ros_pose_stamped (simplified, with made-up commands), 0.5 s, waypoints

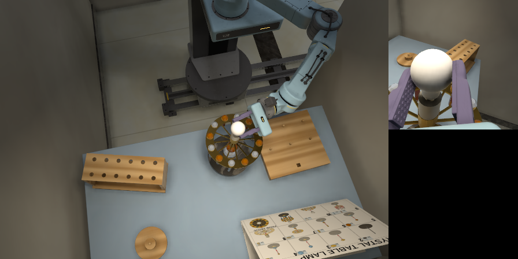R 682 -160 1090, 25 -97 5, -89 -21 40, 42. Base. Camera 996 -347 1947, -35 6 -94, 21 98 -2
pose: {position: {x: 0.6822, y: -0.1597, z: 1.0900}, orientation: {x: 0.620, y: -0.302, z: 0.470, w: 0.550}}
gripper: {position: 0.0417}
base: {forward: 0.0000, left: 0.0000, turn_left: 0.000}

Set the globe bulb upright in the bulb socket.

pose: {position: {x: 0.6798, y: -0.1612, z: 1.0900}, orientation: {x: 0.627, y: -0.304, z: 0.464, w: 0.547}}
gripper: {position: 0.0558}
base: {forward: 0.0000, left: -0.0001, turn_left: 0.000}
